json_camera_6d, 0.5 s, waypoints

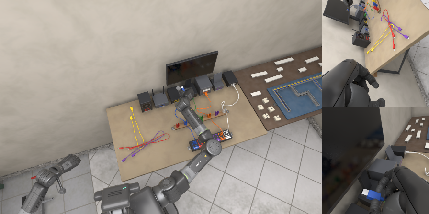R 154 -114 1481, -33 -23 91, 88 -42 22, 2, tips 18 37 106, 18 63 107, 6 45 62, -10 43 56, -22 41 51. L -508 330 1251, -22 14 97, -81 53 -26, 12, tips 15 -28 124, 15 -66 126, 6 -43 74, -10 -40 66, -22 -39 60. Base. Camera 1461, -4 -48 -88
{"right": {"position": [0.154, -0.114, 1.481], "rotation": [-0.333, -0.878, -0.345, 0.882, -0.420, 0.216], "gripper": 0.002, "thumb": [0.018, 0.037, 0.106], "index": [0.018, 0.063, 0.107], "middle": [0.006, 0.045, 0.062], "ring": [-0.010, 0.043, 0.056], "little": [-0.022, 0.041, 0.051]}, "left": {"position": [-0.508, 0.330, 1.251], "rotation": [0.547, 0.837, 0.003, -0.808, 0.529, -0.258], "gripper": 0.012, "thumb": [0.015, -0.028, 0.124], "index": [0.015, -0.066, 0.126], "middle": [0.006, -0.043, 0.074], "ring": [-0.010, -0.040, 0.066], "little": [-0.022, -0.039, 0.060]}, "base": [0.000, 0.000, 0.000]}

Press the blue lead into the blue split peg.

{"right": {"position": [0.070, -0.027, 1.525], "rotation": [-0.286, -0.933, -0.217, 0.932, -0.324, 0.165], "gripper": 0.000, "thumb": [0.020, 0.048, 0.099], "index": [0.020, 0.052, 0.102], "middle": [0.006, 0.045, 0.062], "ring": [-0.010, 0.043, 0.056], "little": [-0.021, 0.041, 0.052]}, "left": {"position": [-0.508, 0.330, 1.252], "rotation": [0.548, 0.837, 0.003, -0.808, 0.530, -0.257], "gripper": 0.012, "thumb": [0.015, -0.028, 0.124], "index": [0.015, -0.066, 0.125], "middle": [0.006, -0.043, 0.074], "ring": [-0.010, -0.040, 0.066], "little": [-0.021, -0.039, 0.060]}, "base": [0.000, 0.000, 0.000]}
